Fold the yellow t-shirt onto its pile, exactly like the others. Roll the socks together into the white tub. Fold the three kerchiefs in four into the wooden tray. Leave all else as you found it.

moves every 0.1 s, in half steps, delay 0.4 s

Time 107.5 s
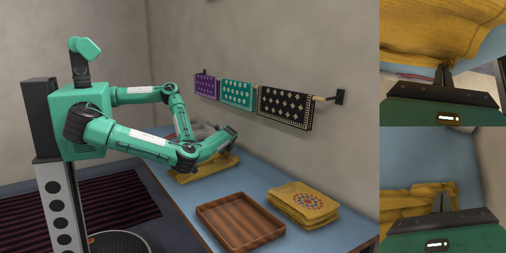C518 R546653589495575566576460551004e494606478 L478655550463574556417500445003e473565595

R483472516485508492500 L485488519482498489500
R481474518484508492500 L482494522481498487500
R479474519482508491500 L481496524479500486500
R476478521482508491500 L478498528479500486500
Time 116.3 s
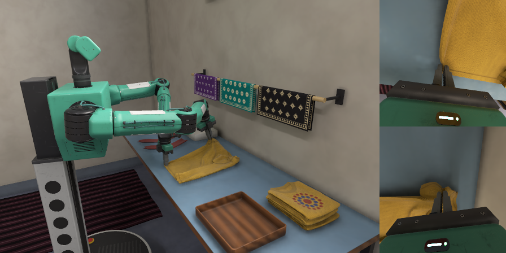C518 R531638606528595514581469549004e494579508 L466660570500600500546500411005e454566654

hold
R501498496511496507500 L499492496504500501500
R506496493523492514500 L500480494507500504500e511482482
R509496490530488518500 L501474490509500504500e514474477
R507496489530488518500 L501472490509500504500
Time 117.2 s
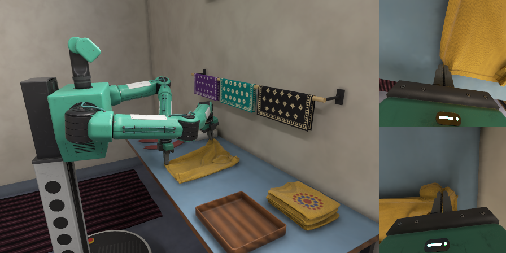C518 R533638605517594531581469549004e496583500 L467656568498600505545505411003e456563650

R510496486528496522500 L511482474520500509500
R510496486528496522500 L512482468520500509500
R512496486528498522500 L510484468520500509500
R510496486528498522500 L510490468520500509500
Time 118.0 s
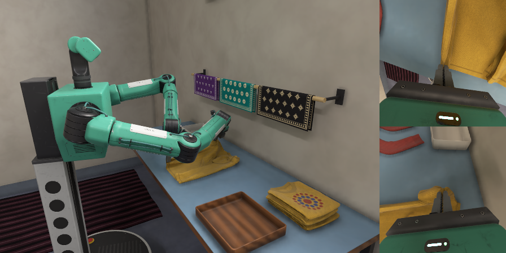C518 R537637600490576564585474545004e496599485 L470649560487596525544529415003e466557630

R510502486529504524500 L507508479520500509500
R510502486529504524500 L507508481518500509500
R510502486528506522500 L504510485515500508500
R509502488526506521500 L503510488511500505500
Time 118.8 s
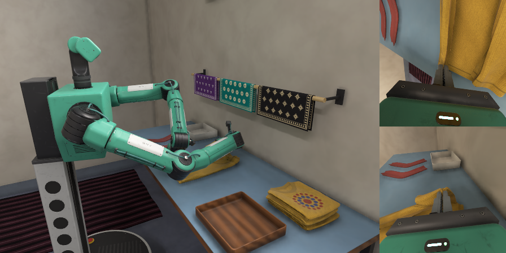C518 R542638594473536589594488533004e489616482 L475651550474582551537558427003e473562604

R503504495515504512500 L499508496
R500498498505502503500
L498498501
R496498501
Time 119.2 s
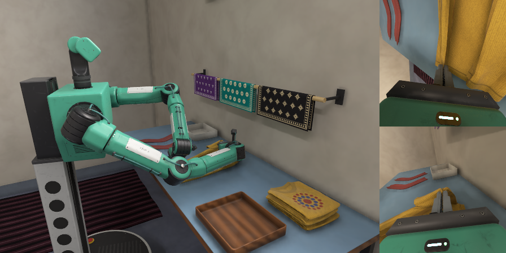C518 R544639591473517595596496528004e485623483 L475654548471577557535564431003e473566597

hold
hold
hold
L498500501
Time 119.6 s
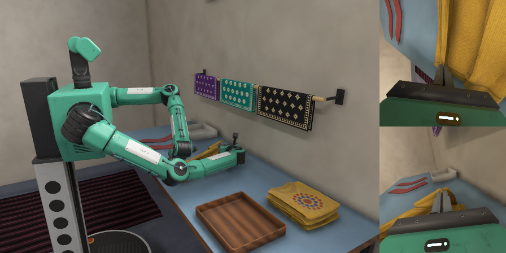C518 R545640590474508596597500526004e483625484 L475655548470575558534566433003e473567595

R498496501 L497500503
hold
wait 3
R503504495498500500500 L500500500502500500500
R507512487494500499500
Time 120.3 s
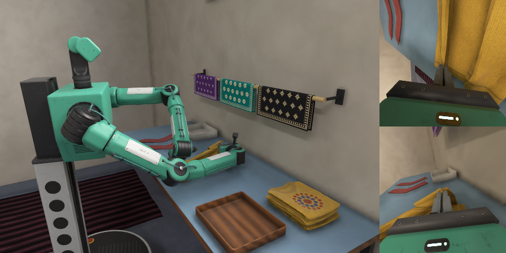C518 R545640591474509596597500526004e483625484 L475655548470576558534566433003e473567595

R510516484492502498500 L499502498504500501500
R510514484492502498500 L499502498
R508514484492500498500 L499502496503500503500
R508514484492500498510 L499500498501500502510
R505508489494500499508 L499500498502500500509
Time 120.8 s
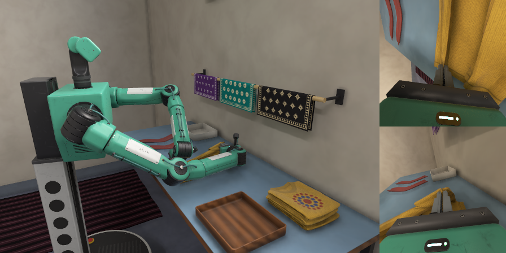C518 R546641589474510596597500526004e484624484 L476655548470575559534566433003e473568594

R502500492498500500514 L499498498500500500513
R501498494 L501496496
R503498488500500500511 L501492494
R505494479 L505486487499500498500
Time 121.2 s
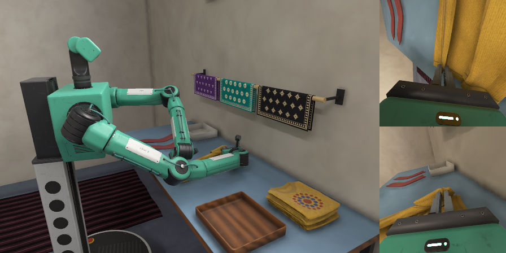C518 R548645586475516595597500526008e485623483 L476656547469573561533568435007e473569592

R508490469 L509482480497500497500
R509488463 L510480478497500497500
R507486465 L506480483496500499503
R506484469500500500503 L505478489494500499500
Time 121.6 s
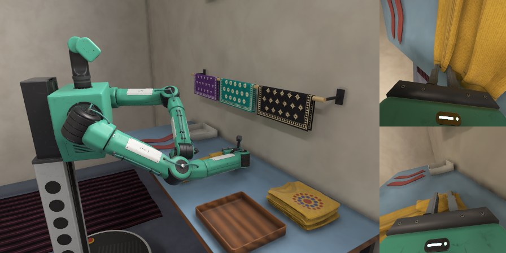C518 R550645584475517595597500526023e485622482 L476655546469573561533568435020e473569592

R503482472498500500505 L503478495495500497503e499478504
R500482475487500493500 L499476498487500493500e499472518
R498480475475498485500 L496476501480498489503e499472543
R498478477470498480500 L494476507477496486500
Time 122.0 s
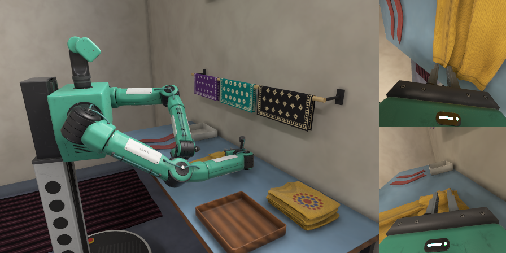C518 R552643577475517595597500526023e486622477 L478652542470575559534566433021e473567590

R495474478470498480504 L495476511477496486500
R491478477470498482500 L491478510476498488500
R492472475470498482500 L493476513476498488505
R487472478470498482500 L490476516476498488500
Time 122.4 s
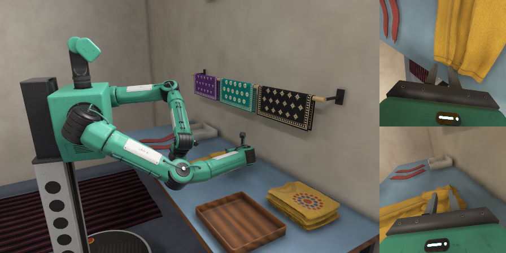C518 R553641571475526593597498526028e488620470 L479647541473581552537558428027e473562594

R483470479470498482504 L489474520474496487503
R480468480470498482500 L485474525474496487500
R480468480470498482500 L482474529476496488500
R478466482470498482500 L482474530476498488500
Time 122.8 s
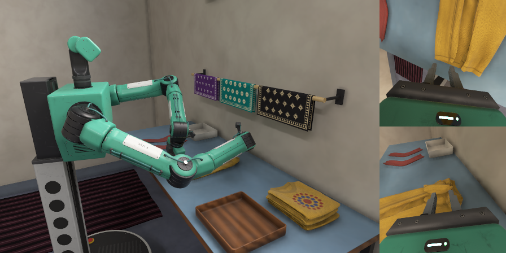C518 R552635565480552583595489529032e491611461 L478642543482592535544539419032e472556607

R475464483470498482505 L481474534476498488505
R473462483468498481500 L478474538476498488500
R472464487471498482500 L478474538478496488500
R482476491482500489500 L483482525485498492500
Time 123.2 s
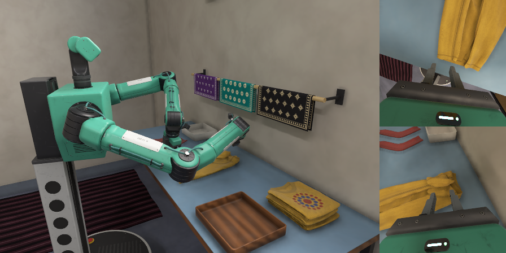C518 R549629560488571569593483533036e494602454 L475637548491598517549519415035e468552624

R493490496493500496500
hold
L500500498
hold
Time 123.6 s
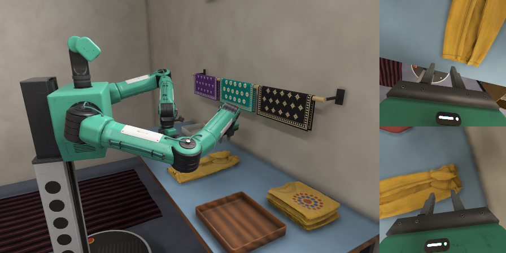C518 R544622557498585553590479538041e496591451 L471632556499600501552501414040e459550642

hold
R496498501
R496498501
R496498501
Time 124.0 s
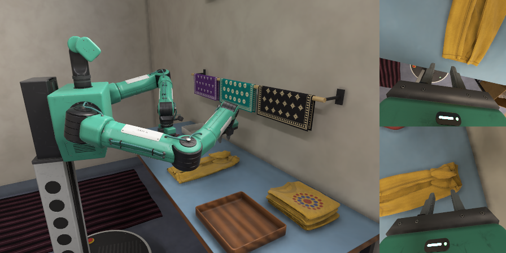C518 R544621557498586552590479538041e497589451 L471631556500600500551500414040e458550645

hold
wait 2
R496500507499492498500
R497500514496484493500
R496500517494480490500
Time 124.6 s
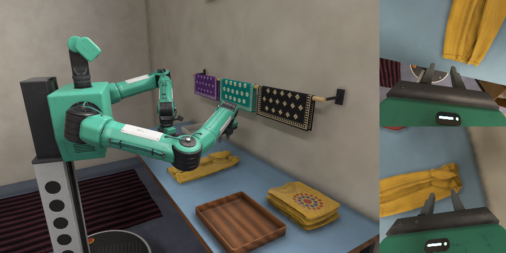C518 R543621557498586552590479538041e497589451 L471631556500600500551500414040e458550645

R495500519494480490500
R496502517496482491500
R496502515496482493500
R496502515496480493500
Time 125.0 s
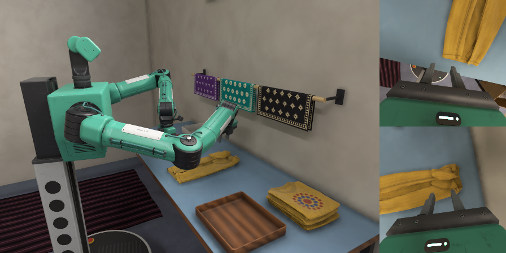C518 R543621559497587550586477545041e497589453 L471631556500600500551500414040e458550645

R496502515496480491500
R496504515494482490500
R494504515494482490500
R494504515496482491500
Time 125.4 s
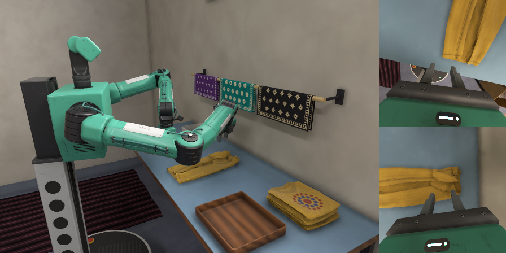C518 R543622562496588547579474556041e498588458 L471631556500600500551500414040e458550645

R496504515496480491500
R498504514496480493500
R496506515494482492500
R494508515494482490500
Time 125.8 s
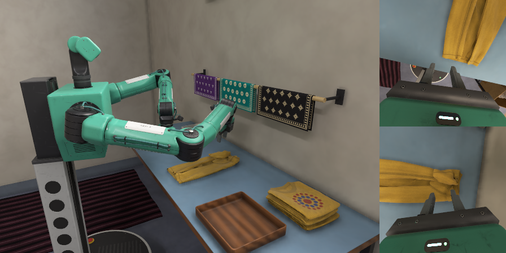C518 R542623565495590543568472567041e499586462 L471631556500600500551500414040e458550645

R495506513496480491500
R497506514496480493500
R497506514496482493500
R497506514496482491500
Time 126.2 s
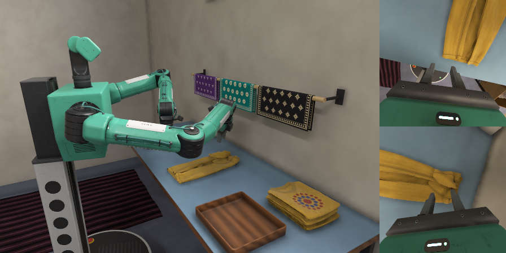C518 R542625569494592538555471578041e500585467 L471631556500600500551500414040e458550645

R497506514496482491500
R497508514494482490500
R495508513494482490497
R495508513496480491500
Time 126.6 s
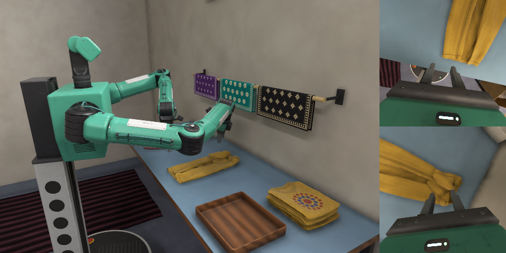C518 R542627572494594535542471586041e500585472 L471631556500600500551500414040e458550645

R497508512496480491500
R497510512496482493500
R495508513494482492500
R495508511494482490500
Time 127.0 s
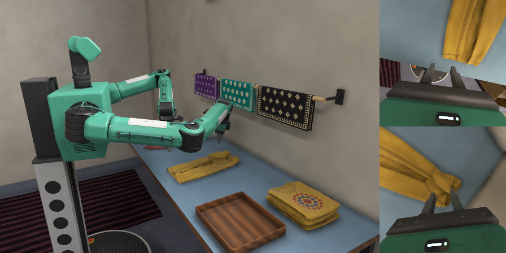C518 R541629575496595531527472592038e500584476 L471631556500600500551500414040e458550645

R497508512496480491500
R497510512496480491500
R497510512496482493500
R495510511496482493500
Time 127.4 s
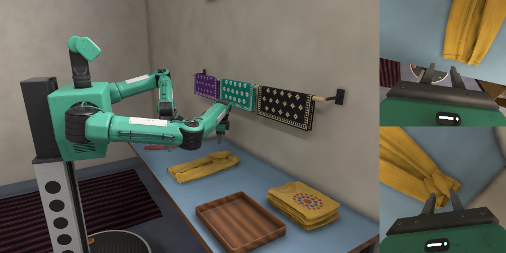C518 R541631577497596527514474595038e500584480 L471631556500600500551500414040e458550645

R495510511496480491500
R495510511494480490500
R498510510494482490500
R497510512496482491500
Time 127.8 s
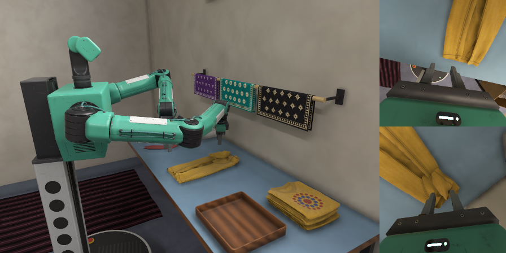C518 R541633580500597523498477597038e499583484 L471631557500600500551500414040e458550645

R495510511496482491500
R496510509496480493500
R498510510496480493500
R498510510496482491500
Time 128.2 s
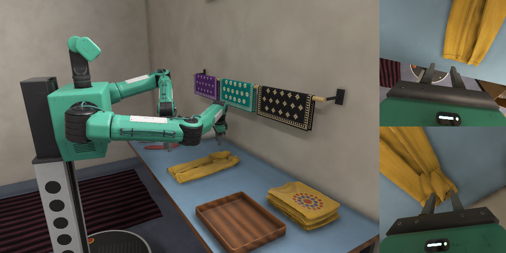C518 R540636583503598520482481597038e499583487 L471631557500600500551500414040e458550645

R495512511494482490500
R494518515491480494500
R495526519489478495500
R494534523488478497500
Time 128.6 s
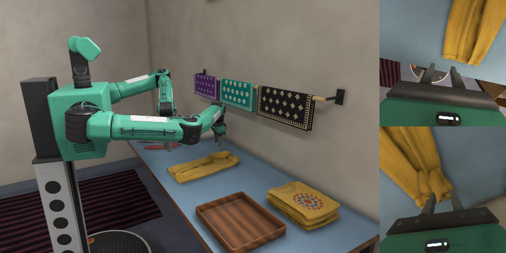C518 R540639585506598517468485593038e498583491 L471631557500600500551500414040e458550645

R495538521488478497500
R496536515489478495500
R498532510489480495500
R497528503492486498500
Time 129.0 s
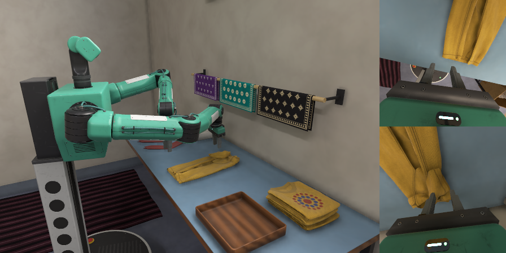C518 R539643589508599512453493588038e497583496 L471631557500600500551500414040e458550645

R498524501
R499522498
R499518496500500498493
R499510496
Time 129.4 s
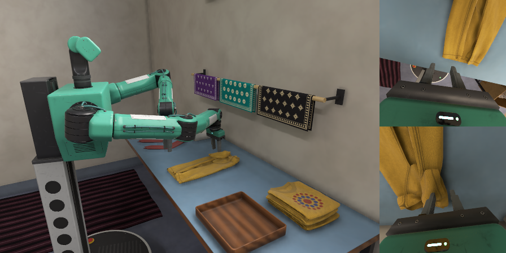C518 R539651592509599505441501580038e494585506 L471631557500600500551500414040e458550645

R501502494502500500494
R502498492
R504498491500502500494
R502498492
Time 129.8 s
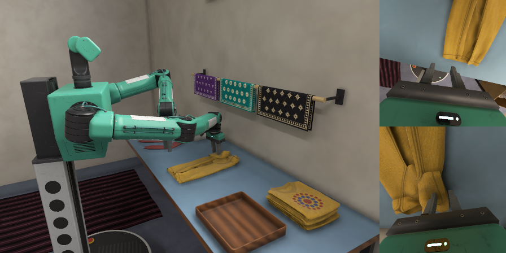C518 R539656592509599504439502580031e493588507 L471631557500600500551500414040e458550645

R502498492500500500491
R502498492500500500491
R504498493500500500497
R502496492
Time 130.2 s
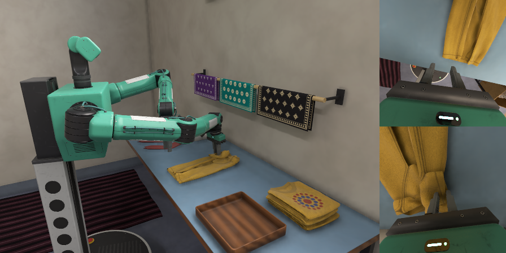C518 R540656591509600505440502580019e493588506 L471631557500600500551500414040e458550645

R502496492500500500504
hold
hold
R498498500500500498495
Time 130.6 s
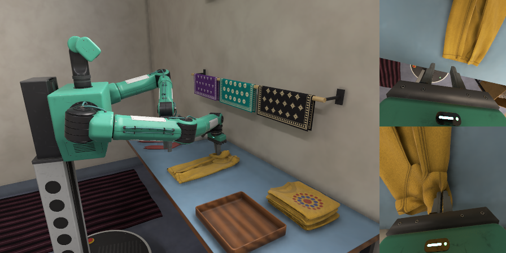C518 R541656590509600505440502580004e494588506 L471631557500600500551500414040e458550645

R499498498
hold
hold
hold
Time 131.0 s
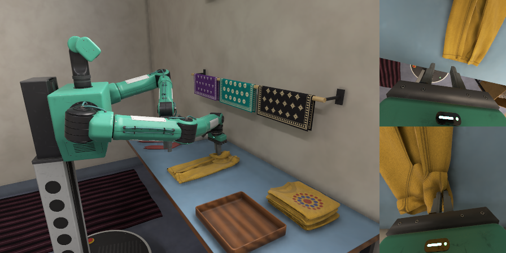C518 R541656589509600504440502580005e494588505 L471631557500600500551500414040e458550645

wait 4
R499498498
R500498494
hold
R499500496
hold
R499498498
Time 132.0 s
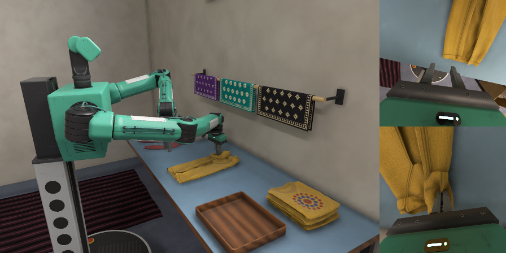C518 R541656589509599505440502580003e494588505 L471631557500600500551500414040e458550645

hold
R499496498502500500500
R499482496507502506500
R502464492514504510500
R506454485519506513500
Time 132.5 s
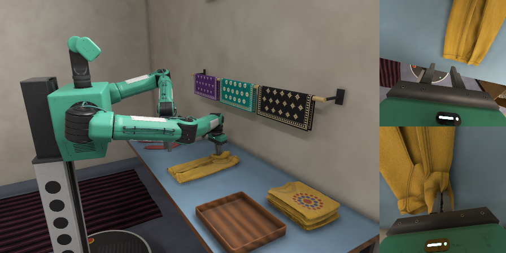C518 R542656589509599505440502580003e494588504 L471631557500600500551500414040e458550645

R507458481521508516500
R510460476525508517500
R513464472529510518500
R515468465530510518500
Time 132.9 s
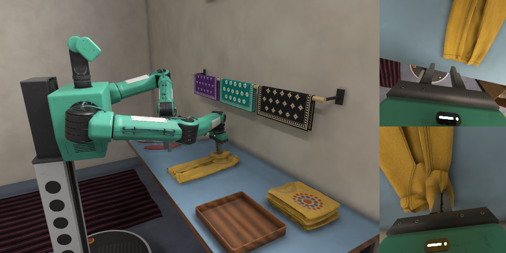C518 R542653588506599509441496581003e495587501 L471631557500600500551500414040e458550645

R518474461531510516500
R519486459531510516500
R518500461531512516500
R515510465533512515500
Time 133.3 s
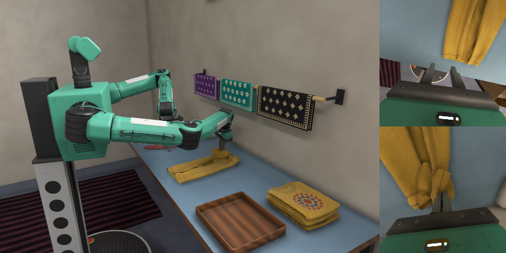C518 R545644583494596529449472581003e498588490 L471631557500600500551500414040e458550645

R514514469534510513500
R514518470528512511500
R512520476521512507500
R507526481517512506500
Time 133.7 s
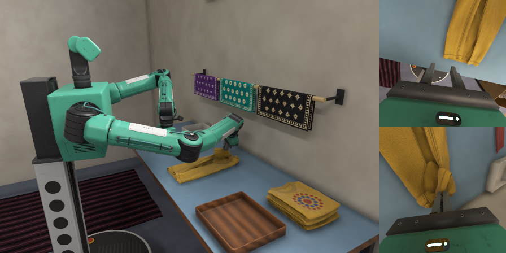C518 R549643575487585550460449576003e498594476 L471631556500600500551500414040e458550645

R504528485517512506511
R503518488512510503500
R502506490504504501517
R501496494
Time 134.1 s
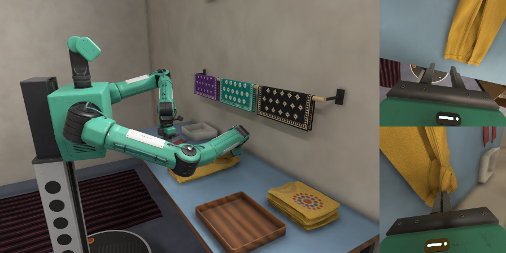C518 R552647569486574566470433568003e495603467 L471631556500600500551500414040e458550645

R502492492
R508486485
R514478477
R513472472
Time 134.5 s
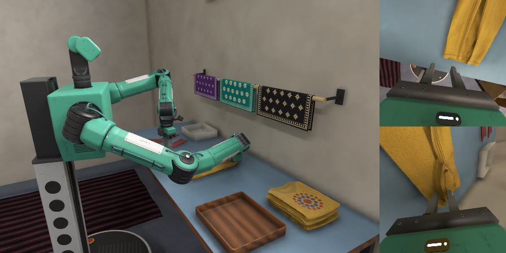C518 R553651567488569572475428565024e492609463 L471631556500600500551500414040e458550645

R510472469500500500503
R505480479500500500503
R500490492
hold
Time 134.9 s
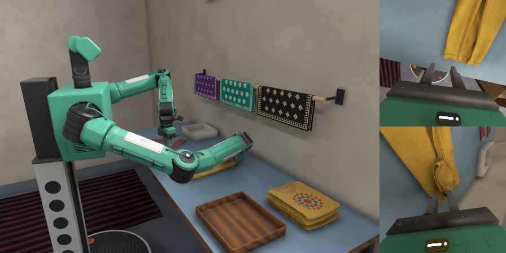C518 R555648564488569572475428565024e493607462 L471631556500600500551500414040e458550645

hold
hold
hold
hold
hold
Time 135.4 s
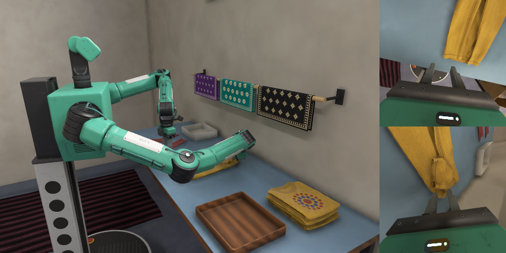C518 R557645560488569572475428565027e493605459 L471631556500600500551500414040e458550645

R498498501
hold
R498496501
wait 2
R494482484488498499500
R488466468476496498504
R476452457470494496500
R462450453470494496500
R455452451472494497500
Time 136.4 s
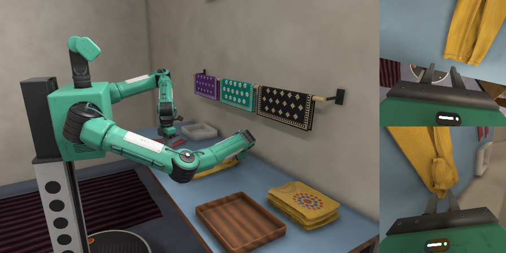C518 R557644560488569572475428565027e493605459 L471631556500600500551500414040e458550645

R448458452471494499504
R444468455469494498500
R442476460469494498500
R441488464476494498500
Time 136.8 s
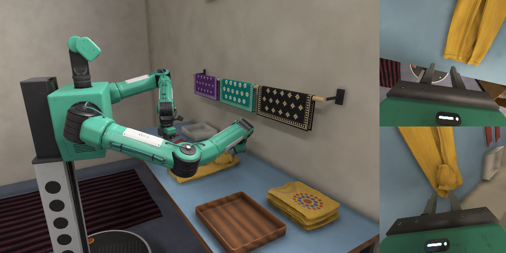C518 R552636552487581557472442576031e495596453 L471631556500600500551500414040e458550645

R440494468481494495500
R438500468483494494500
R435498471485494494503
R431500470483494494500
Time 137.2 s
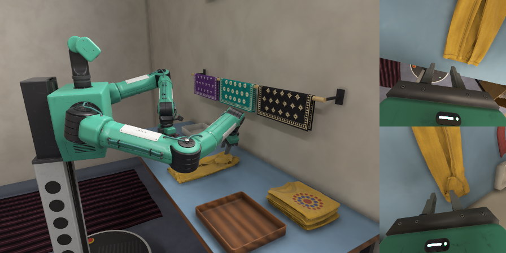C518 R542629542487592538468460586035e496588446 L471631556500600500551500414040e458550645

R427500469483494494500 L497498503e498494500
R425502470483496494500 L499498510500502500500
R421504469485496494500 L504498517500504500500
R418504473485494494500 L505500522500506500500
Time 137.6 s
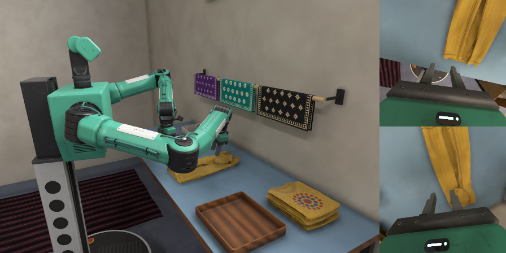C518 R529629535490596525463473589038e494585439 L471631556500600500551500414040e458550645

R414504474483494496503 L505500522500506498500
R409506477483496494500 L505500522500506498500
R415506478485496494500 L505498522500506500500
R444504486
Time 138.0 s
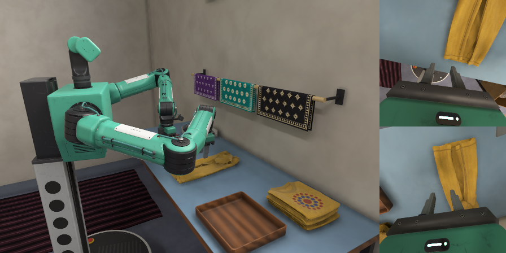C518 R516629530494599515459484590038e492583433 L471631558500600500550500414040e457549646

R479500495496498499500 L499500504500502500500
hold
hold
hold
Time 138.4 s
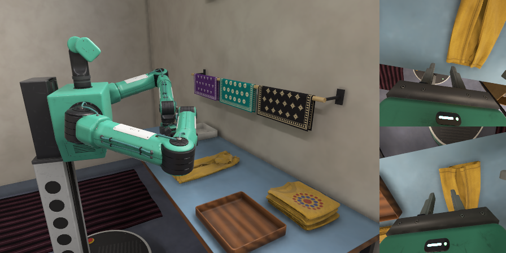C518 R498631524499600503455496589041e491582430 L473631562500600500547500412040e454550650

R498498501
hold
hold
hold
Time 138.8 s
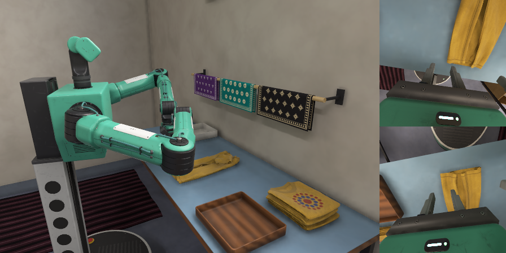C518 R494631523500600500454500589041e491582431 L473632563500600500545500411040e454550651

hold
R498500500500510502500 L524498510500514500500
R497500497501520504500 L551500519500530500503
R497502495501524504500 L562502524500536500500
R497502495501524504500 L561502522500536498504e502508500
R497500495501524504500 L557502519499534498500e502506499
R497500495501524504500 L555504518498536500500
